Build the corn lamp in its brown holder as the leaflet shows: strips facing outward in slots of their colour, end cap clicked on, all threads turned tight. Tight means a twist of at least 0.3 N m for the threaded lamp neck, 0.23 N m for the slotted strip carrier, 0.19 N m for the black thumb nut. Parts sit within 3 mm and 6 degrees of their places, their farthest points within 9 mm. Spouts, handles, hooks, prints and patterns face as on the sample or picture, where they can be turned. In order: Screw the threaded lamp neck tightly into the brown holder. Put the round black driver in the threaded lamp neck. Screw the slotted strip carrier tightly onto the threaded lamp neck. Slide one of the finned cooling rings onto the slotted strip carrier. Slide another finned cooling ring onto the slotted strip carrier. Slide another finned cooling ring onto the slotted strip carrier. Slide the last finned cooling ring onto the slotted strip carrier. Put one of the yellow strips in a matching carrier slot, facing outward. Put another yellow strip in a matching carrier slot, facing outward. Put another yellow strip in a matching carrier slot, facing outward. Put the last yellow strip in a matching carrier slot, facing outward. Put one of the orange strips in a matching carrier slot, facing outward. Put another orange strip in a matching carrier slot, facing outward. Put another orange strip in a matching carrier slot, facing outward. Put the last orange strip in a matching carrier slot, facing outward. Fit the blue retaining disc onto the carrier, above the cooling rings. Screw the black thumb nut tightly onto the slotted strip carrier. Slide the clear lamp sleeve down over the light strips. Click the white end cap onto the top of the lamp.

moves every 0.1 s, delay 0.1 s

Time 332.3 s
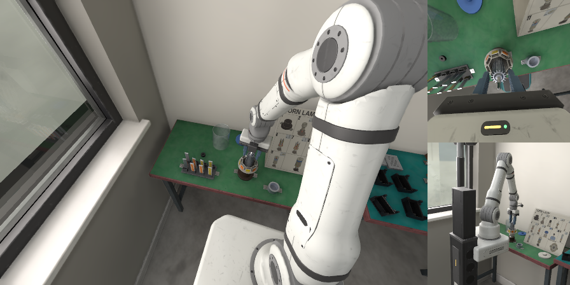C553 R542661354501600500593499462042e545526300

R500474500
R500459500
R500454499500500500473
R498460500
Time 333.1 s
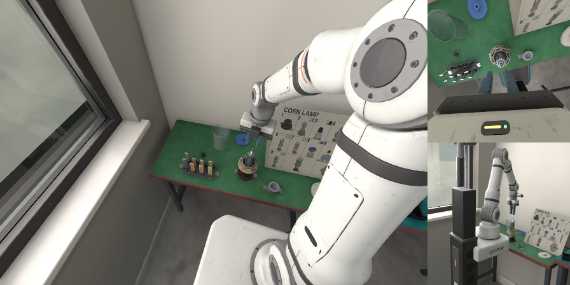C553 R538640354501600500590499457023e545520285

R452522504500540501500
R452527504500543500500
R452531504500544501500
R455534503500545501500
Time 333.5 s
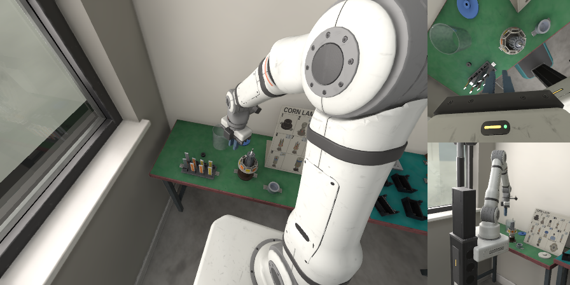C553 R520648356501600500558499419015e537524293

R459537503500544501500
R466541503500541501500
R474543503500535501500
R485537502501523501500
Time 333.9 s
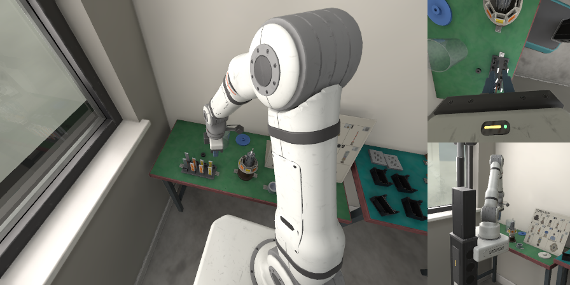C553 R503663357500600499502499400015e526532304

R493527500501511500500
R498514499
hold
hold
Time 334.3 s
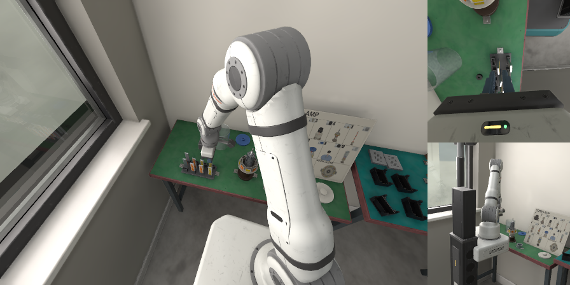C553 R499675357500600500480500402015e520538312

hold
hold
R500507501
R500514501500499500500
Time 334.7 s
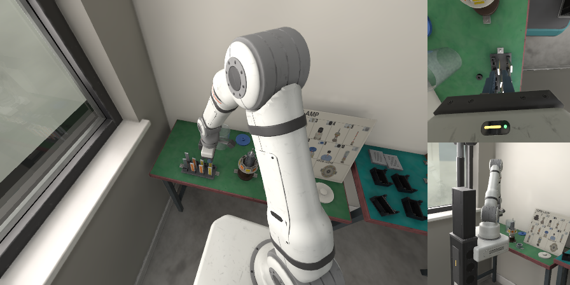C553 R499675358500600500480500402015e520538312

R500517501
R500515500
R500509499
hold
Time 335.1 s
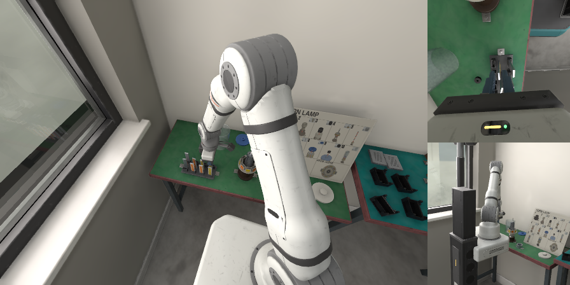C553 R499681358500600500481500402015e519542315

hold
R500499500500500500485
hold
hold
hold
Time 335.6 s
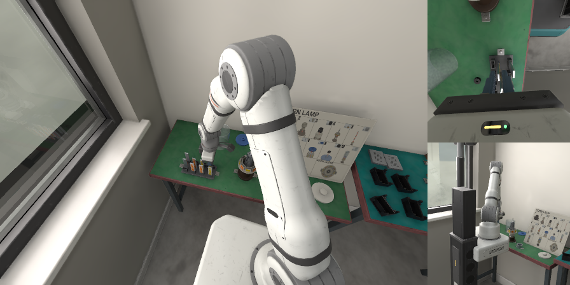C553 R499682358500600500481500402010e518542316

hold
hold
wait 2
R500487500
R500472500
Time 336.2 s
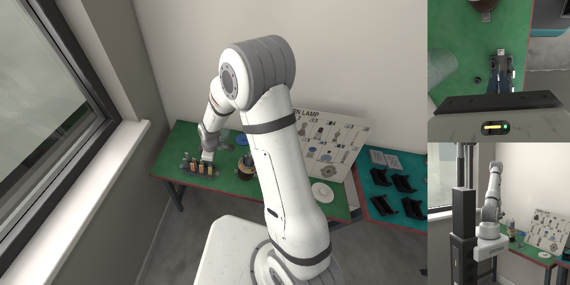C553 R499681358500600500481500402004e518542316

R501455499
R504447497
R513447491
R524454483
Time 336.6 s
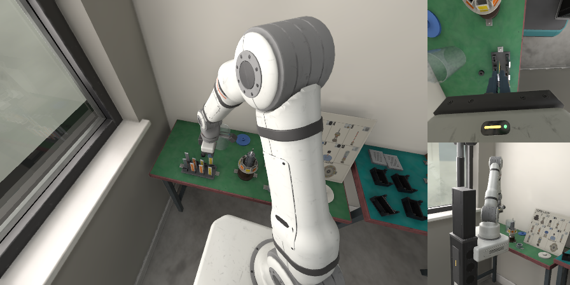C553 R500663357500600500481500402004e523533306

R536465478
R546475478
R553485481499500500500
R556492485
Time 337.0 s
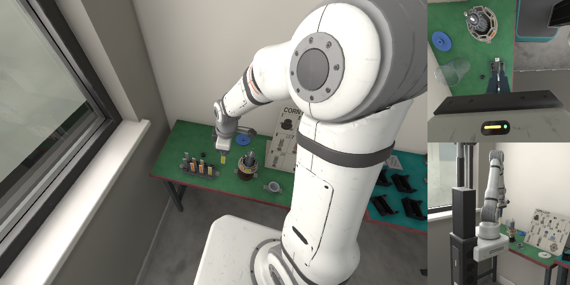C553 R515650349500600500481500402004e535523291

R556499491
R552505497
R538511501
R523514502
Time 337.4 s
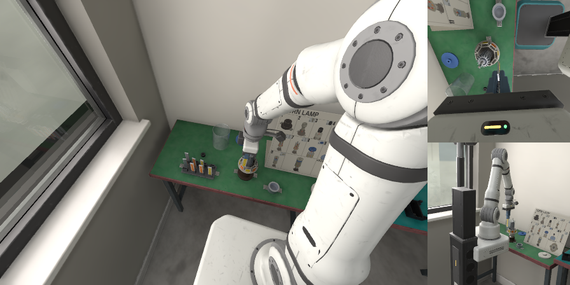C553 R537650345499600499481499402004e544520285

R510511502
hold
hold
hold
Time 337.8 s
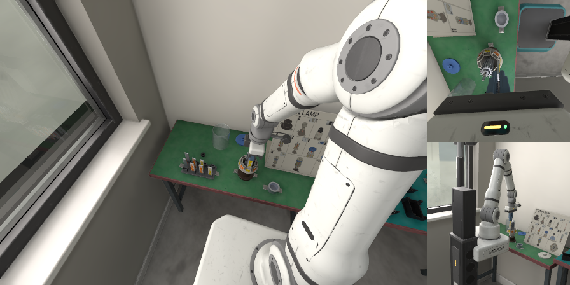C553 R541653346500600499481499402004e545521289

R500502500
R500504500
R500509500
R500514500
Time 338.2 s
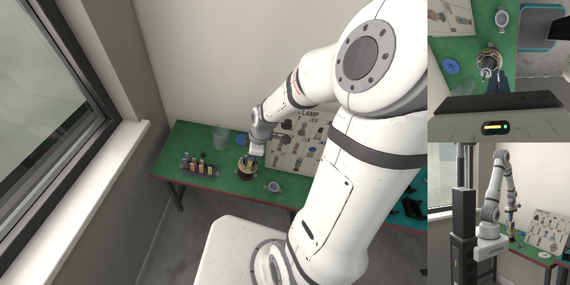C553 R541654346500600500481500402004e545522289

R500516500
R500514500
R500508500
hold
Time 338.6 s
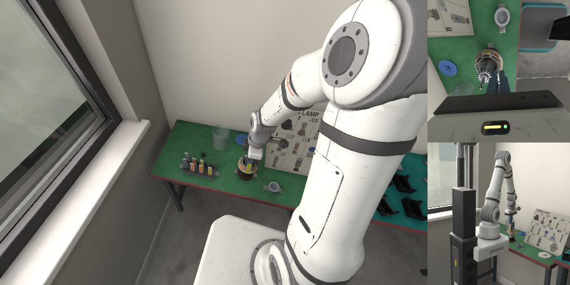C553 R541660346500600499481499402004e545524295

hold
R500500500500500500510
R500500500500500500506
hold
hold
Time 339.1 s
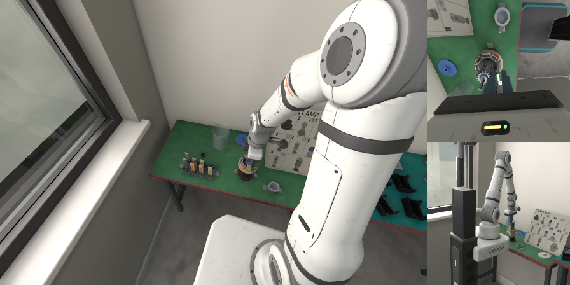C553 R541660346500600499481499402012e545524295

R500500500
hold
hold
R500490500
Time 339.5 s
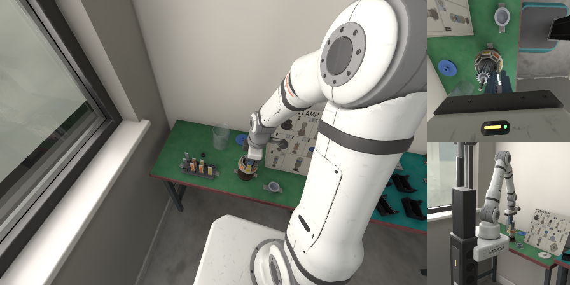C553 R541660346500600499481499402010e545524295

R498481500
R489479500
R478486501500500500506
R462495505
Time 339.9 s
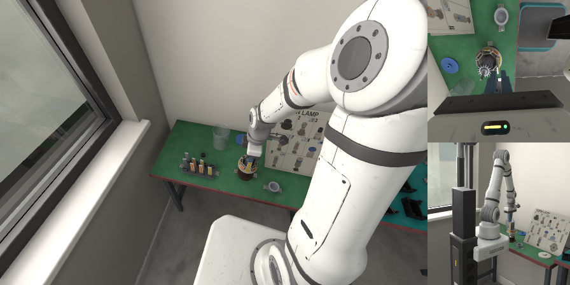C553 R538654346500600500481500402010e544522291

R450502507500501500500
R443507509
R443509512500501500500
R445510515
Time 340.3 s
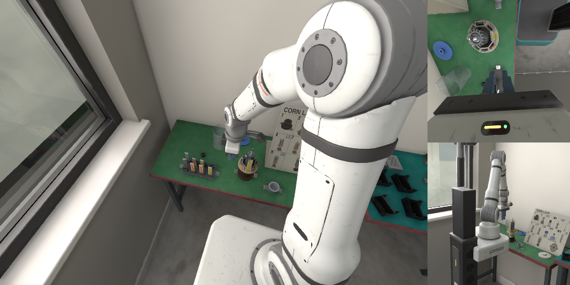C553 R518655349501600500480500402016e537524292

R445512516500501501500
R446513518500501501500
R447514519
R448516522500501500500
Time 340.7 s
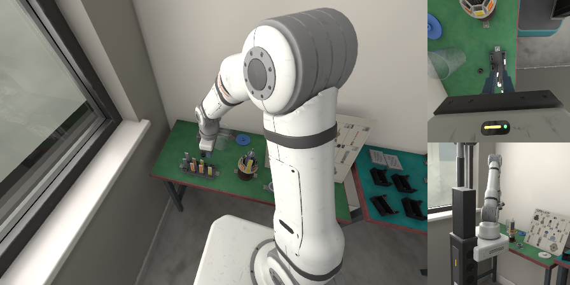C553 R496660356501600499479500402016e525530301

R450518523500502500500
R453522524
R459524523501501501500
R472524517
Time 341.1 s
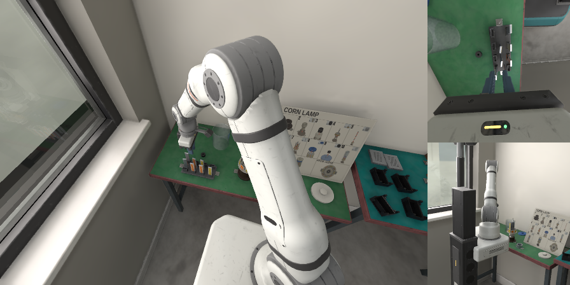C553 R476668365501600499477500403016e512541310

R485521510
R495513503
hold
hold
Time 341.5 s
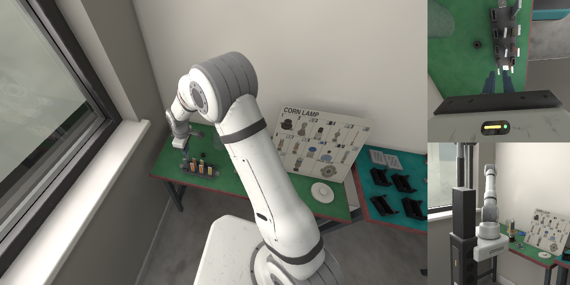C553 R470675369501600500477500403016e506549316

R501499500
hold
hold
R500506501
R500513501
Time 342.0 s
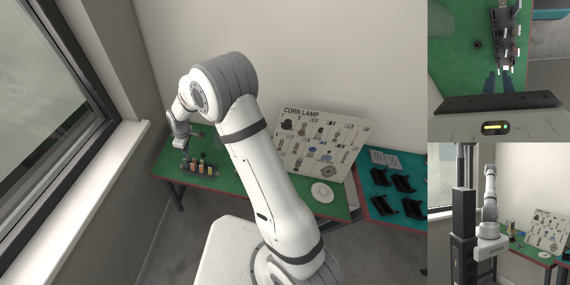C553 R470675369500600500477500403016e506549316

R500517501
R500516500
R501510500
hold
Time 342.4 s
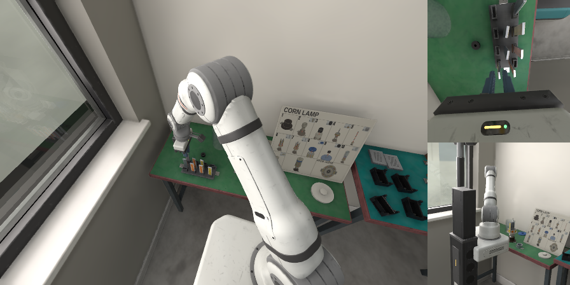C553 R470681369500600500477500403016e504552318

R500500500
R500500499500500500484
hold
R500499500
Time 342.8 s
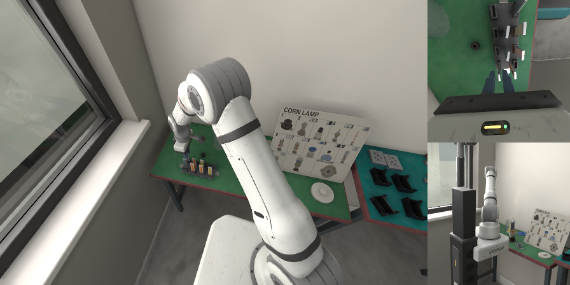C553 R470682369501600500477500403013e504553319

hold
hold
R500500500
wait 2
R500487500
R501473500
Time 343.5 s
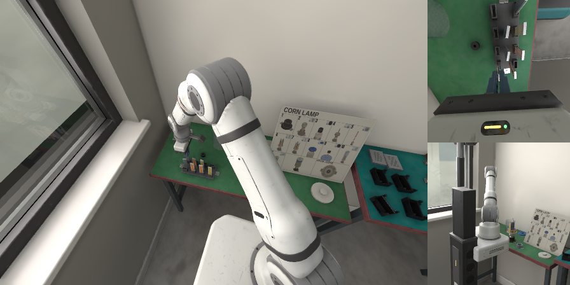C553 R470682369500600500477500403004e504553318

R509459501
R519455503
R534459504500499500500
R545468504
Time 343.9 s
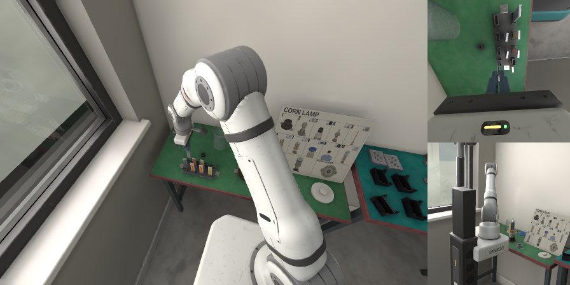C553 R474668370500600500477500403004e510544313

R552476503
R555481501499499499500
R556484499
R557486497500499500500
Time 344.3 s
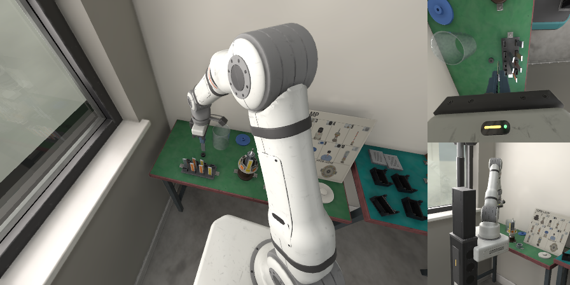C553 R494657371500600500478500402004e523535308

R557488495500499500500
R557490492500499499500
R557492490500499499500
R556494488500499499500
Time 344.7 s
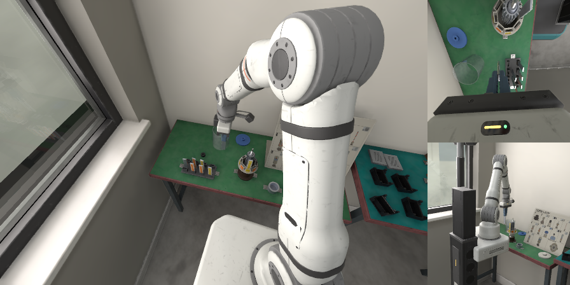C553 R517652369500600500480500402004e534529304

R554497487
R548500486500499499500
R534506489
R519510493
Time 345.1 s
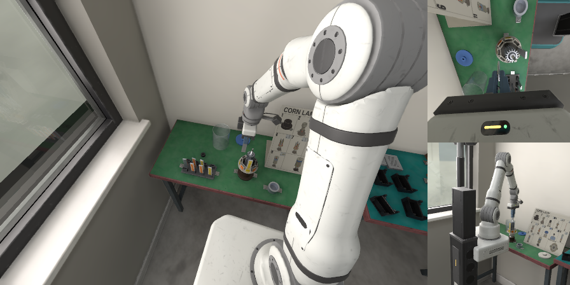C553 R538650364500600500481500402004e544526298

R508508497
hold
hold
hold
